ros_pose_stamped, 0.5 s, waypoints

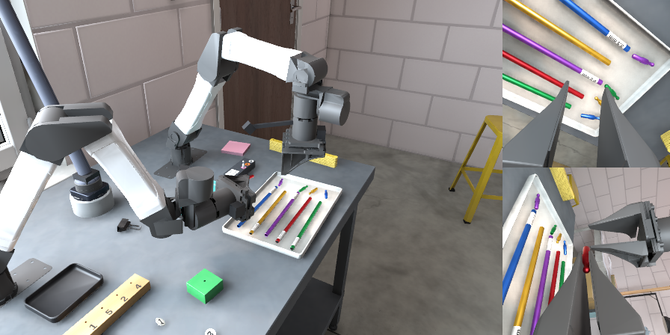R 364 146 103, 32 94 -7, 8 5 100, 7. L 427 238 105, -2 3 -100, -37 93 4, 33. Camera 740 -556 581, -40 78 -49, 89 45 0
right_pose: {position: {x: 0.3641, y: 0.1456, z: 0.1033}, orientation: {x: 0.142, y: 0.719, z: 0.674, w: 0.090}}
right_gripper: {position: 0.0068}
left_pose: {position: {x: 0.4269, y: 0.2376, z: 0.1049}, orientation: {x: 0.187, y: -0.982, z: -0.018, w: 0.004}}
left_gripper: {position: 0.0327}

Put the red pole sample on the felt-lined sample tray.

right_pose: {position: {x: 0.3518, y: 0.1078, z: 0.1048}, orientation: {x: 0.141, y: 0.700, z: 0.694, w: 0.096}}
right_gripper: {position: 0.0000}
left_pose: {position: {x: 0.4558, y: 0.2476, z: 0.0823}, orientation: {x: -0.284, y: -0.957, z: -0.046, w: 0.023}}
left_gripper: {position: 0.0377}
